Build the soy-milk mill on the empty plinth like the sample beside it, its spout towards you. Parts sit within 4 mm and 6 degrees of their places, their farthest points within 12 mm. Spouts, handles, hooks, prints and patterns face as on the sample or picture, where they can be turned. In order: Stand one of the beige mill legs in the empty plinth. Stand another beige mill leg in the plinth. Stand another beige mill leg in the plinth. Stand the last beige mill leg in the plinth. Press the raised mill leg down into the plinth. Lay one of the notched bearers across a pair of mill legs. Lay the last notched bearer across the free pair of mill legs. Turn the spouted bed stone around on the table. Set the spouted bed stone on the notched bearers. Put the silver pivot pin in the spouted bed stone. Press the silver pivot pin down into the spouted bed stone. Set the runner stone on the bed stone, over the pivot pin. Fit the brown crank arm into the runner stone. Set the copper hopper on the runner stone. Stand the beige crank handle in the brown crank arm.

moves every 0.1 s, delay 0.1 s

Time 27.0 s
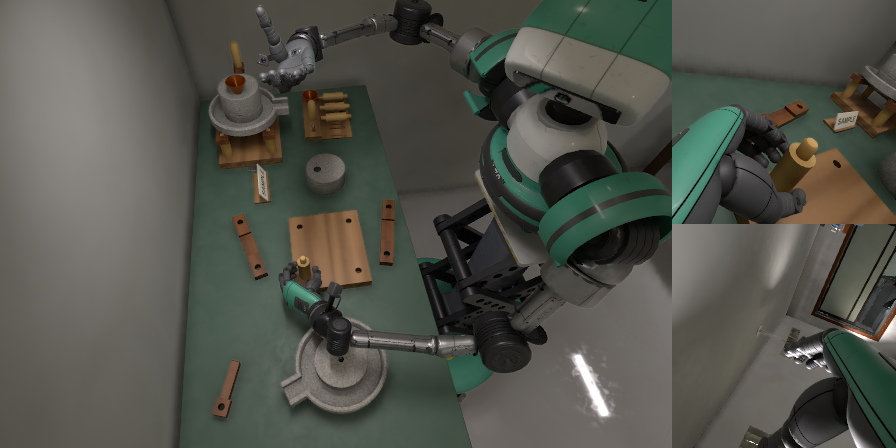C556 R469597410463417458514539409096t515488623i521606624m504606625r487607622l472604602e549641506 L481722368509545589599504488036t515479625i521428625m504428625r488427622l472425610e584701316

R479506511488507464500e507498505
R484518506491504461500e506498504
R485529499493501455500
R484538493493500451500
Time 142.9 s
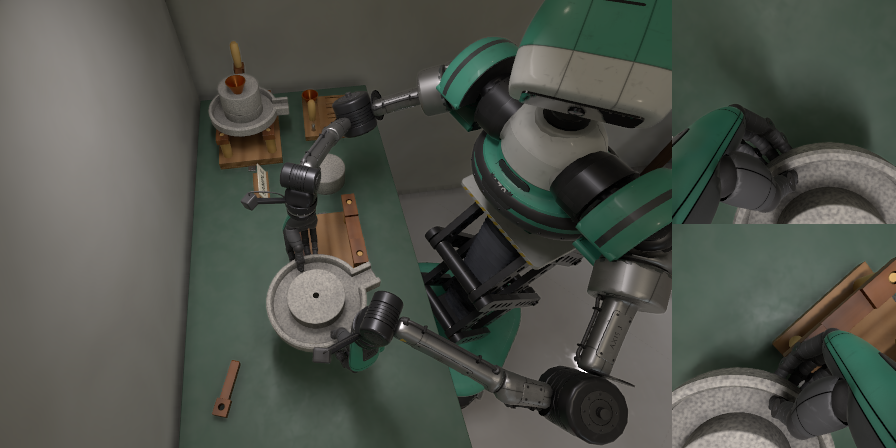C556 R481697357517569429471572563014t516539622i522568625m504567625r488566622l473564610e513669450 L501698317454569556469428563014t515459623i521430625m503431625r487432622l473435609e594664281

Lt504468482i499526491l500499500 B480490456
B473488442
B469487434
B468486432
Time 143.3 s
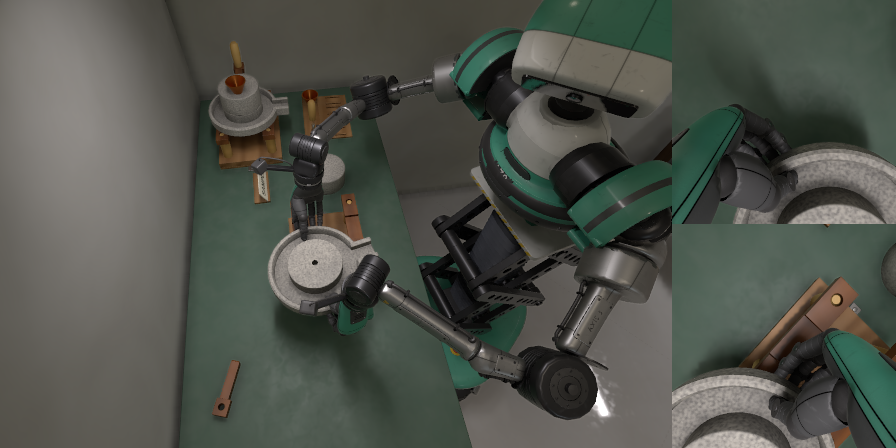C556 R483697382508569428479572566014t516539622i522568625m504567625r488566622l473564610e525669466 L497698339462569562478428566014t515459623i520430625m503431625r487432621l473435609e587664290

B471487438
Rt503531483m501484492r501491497 L503495496501500500500 B477490450
B485494466
B493497485
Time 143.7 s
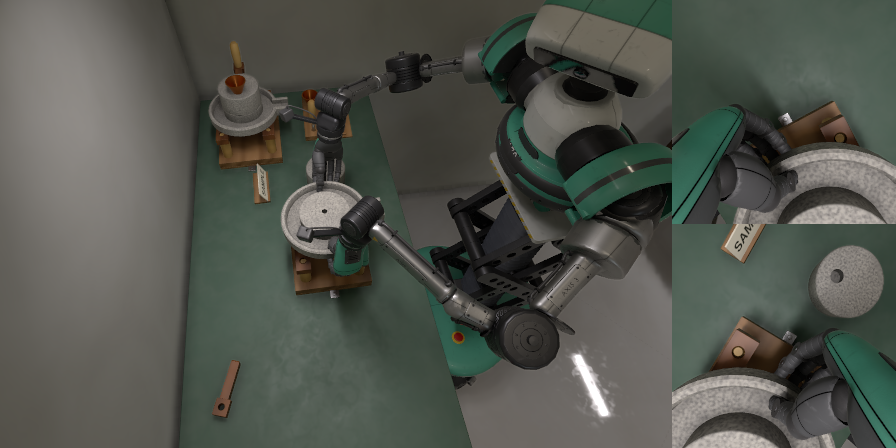C556 R492697414495568427490572568014t516539622i522568625m504567625r488566622l473564610e547669491 L499697369473569567489428569014t515459623i520430625m503431625r487432621l473434609e577664306

L500496495t503469483m502516494l500501500
hold
hold
hold
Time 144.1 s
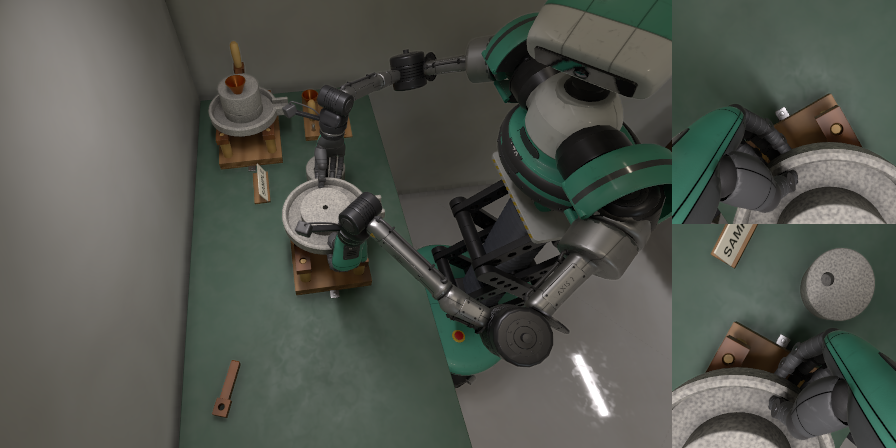C556 R492697415495569427491572569014t516539622i522568625m505567625r488566622l473564610e551669494 L498698370474569568490428569014t515459623i520430625m504431625r487432621l473435609e576664308

hold
hold
Rt503531484i498474490
hold
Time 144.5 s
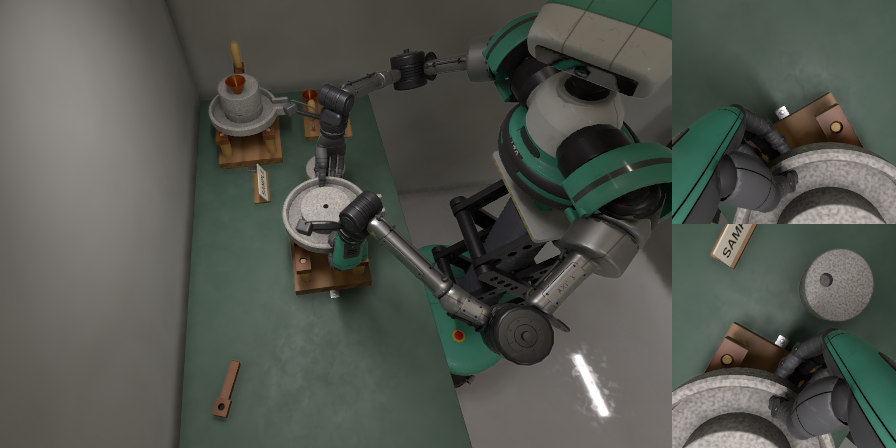C556 R492697415494568427491572569014t516539622i522568625m505567625r488566622l473564610e551669494 L498698371474569568490428569014t515459623i520430625m504431625r487432621l473435609e576664308

hold
hold
R504493501501500501500 L504495499501500501500
R504493500503500502500 L504498497503500502500
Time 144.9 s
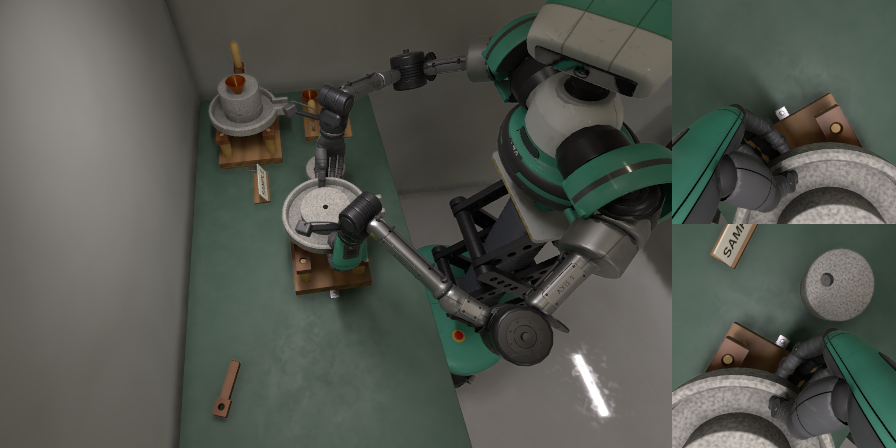C556 R492697415494568427491572569014t516539622i522568625m505567625r488566622l473564610e551669494 L498698370474569568490428569014t515459623i520430625m504431625r487432621l473435609e576664308

R504494498504500502500 L504503496505500502500
R505497497505501502500 L504507495506501502500t502470484r501509497l500499500
R504500498504501502500 L503507496504501502500
R504501500 L503505498502500501500
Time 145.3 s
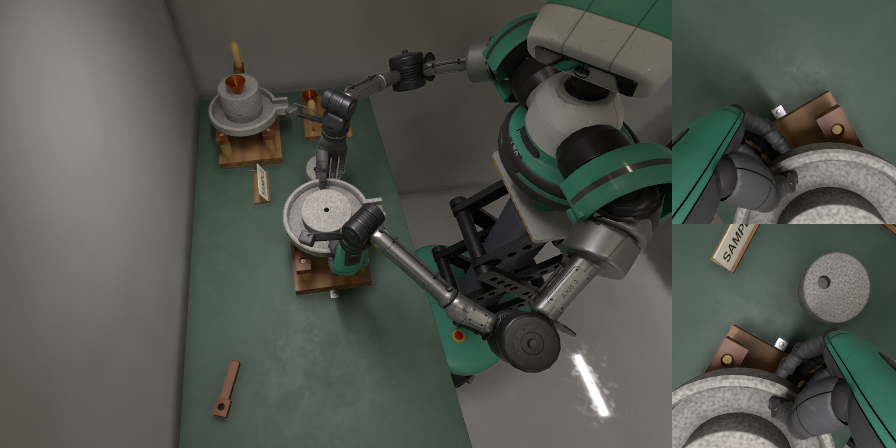C556 R493698414492573432490568573014t516539622i522568625m505567625r488566622l473564610e550669492 L499701369472564572493424564014t515459623i520430625m504431625r487432621l473435609e579666306

R503500501501500501500t503530485m500483492 L503501499
R503497502
hold
hold
hold
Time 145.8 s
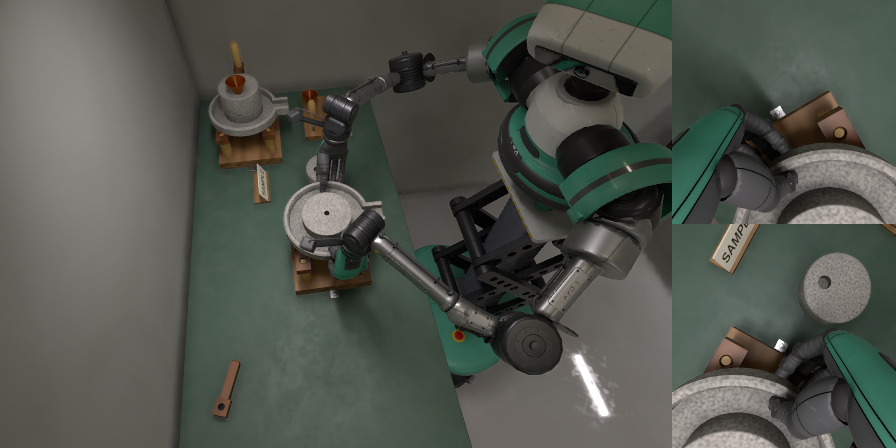C556 R493699414491573433489567574014t516539623i522568625m504567625r488566622l473564610e550669492 L499703369472563573493423564014t515459623i520430625m504431625r487432621l473434609e581668306

hold
R503494502
R505493502
R505493502
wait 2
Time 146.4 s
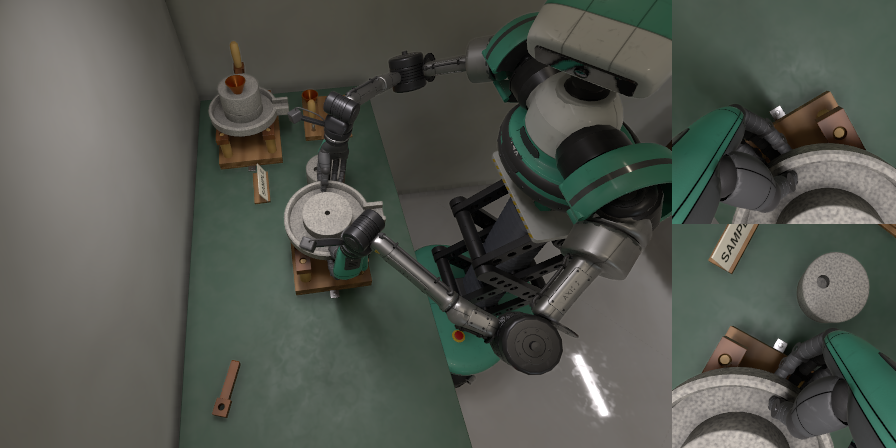C556 R493699414491573433489566574014t516539623i522568625m504567625r488566622l473564610e550669492 L499703369472563573493423564014t515459623i520430625m504431625r487432621l473434609e581668306

R501497502500499500500 L503497499500499500500
R500500502499498500500 L503500499500498500500
R500501502 L503501499
R501501502 L503501499
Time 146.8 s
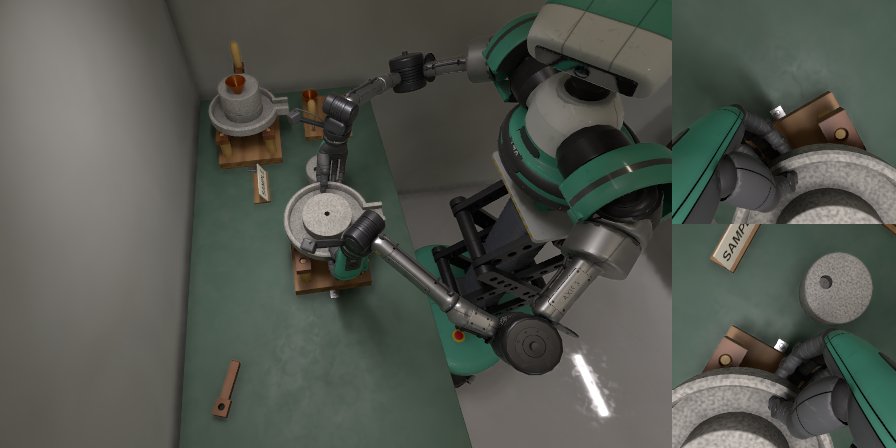C556 R493700414493573432488567573014t516539623i522568625m504567625r488566622l473564610e550669492 L499705369471563572492423563014t515459623i520430625m504431625r487432621l473434609e581668306

R502501501500500500500 L503501499
R503502501 L503503499
R503501502 L503503499
R503501502 L503502500
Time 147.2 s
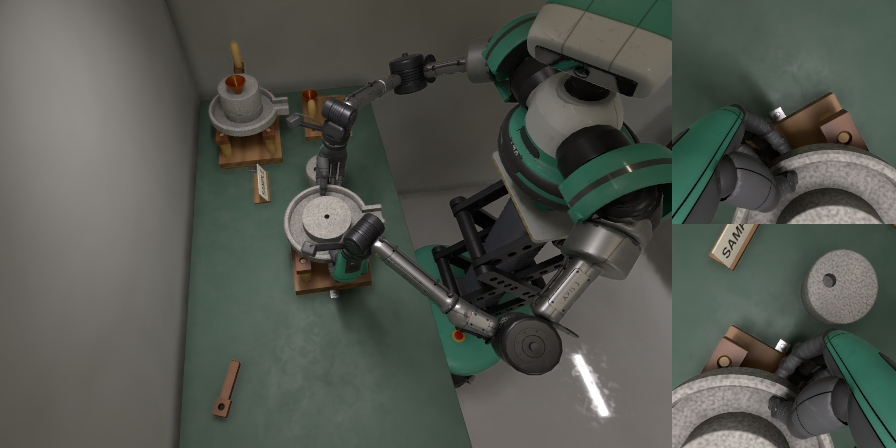C556 R493703414493573432488567573014t516539623i522568625m504567625r488566622l473564610e551671492 L499707369471563572492423564014t515459623i520430625m504431625r487432621l473434609e581669306

R502500502 L503500499
R502499501 L503499499
R503497500m501483491r501490496 L503497497
R503496499 L503496496
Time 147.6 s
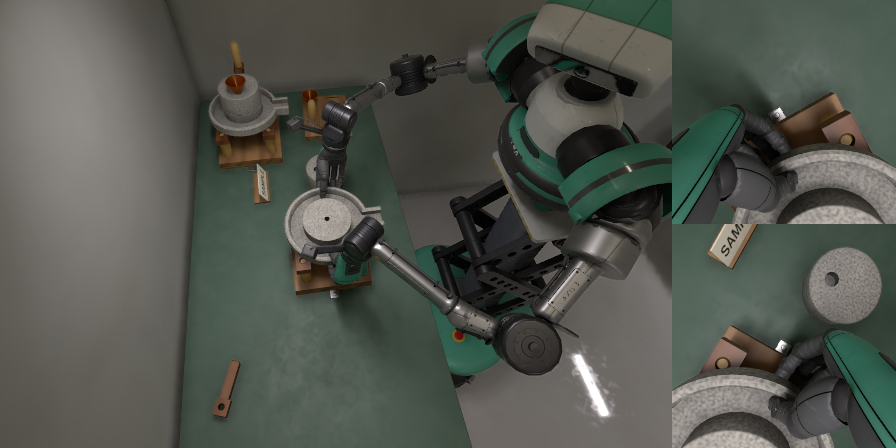C556 R493705414493573432488567573014t516539623i522568625m504567625r488566622l473564610e551671492 L499710369471563572492423563014t515459623i520430625m504431625r487432621l473434609e582670306

R503496499 Li501526490m500516493l500501500
R503497500499500500500 L503496498499500500500
R503499502497500499500 L503495499497500500500
R502501503496500499500 L503495500496500500500
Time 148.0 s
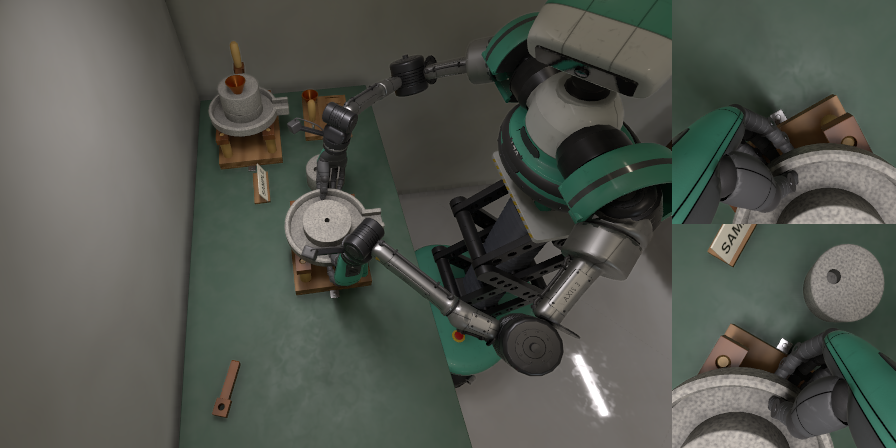C556 R493706413493572431488568573014t516539623i522568625m504567625r488565621l473564610e552672492 L499710368471563572492424564014t515460623i523431625m504431625r487432621l473435609e582670306

R502502503496500499500 L502495501496500500500i497524491l500499500
R502501504496500500500 L502495501496500500500
R502502504497500500500 L502496501496500500500
R502502504498500500500 L503497501497500500500
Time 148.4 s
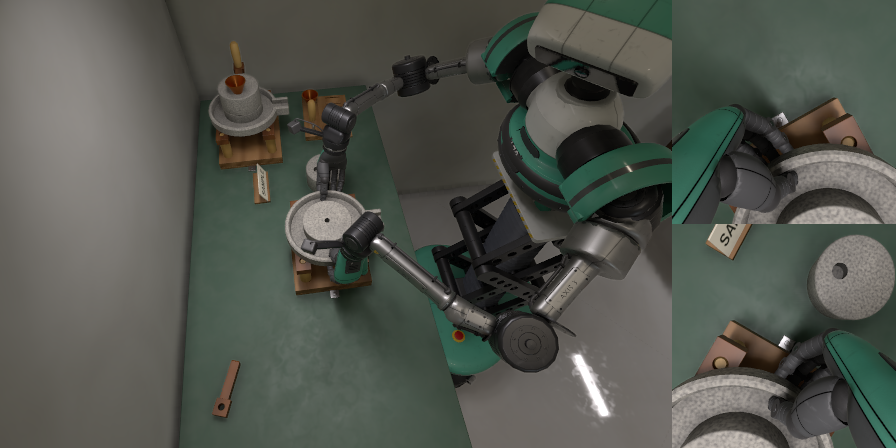C556 R493709414493568427489572568014t516538623i522568625m504567625r488565621l473564610e554674494 L499710369471568568491428568014t515460623i522431625m503431625r487433621l473434609e581669307

Li499525490l500501500
L502498500
R502498502500500499500
L502498500
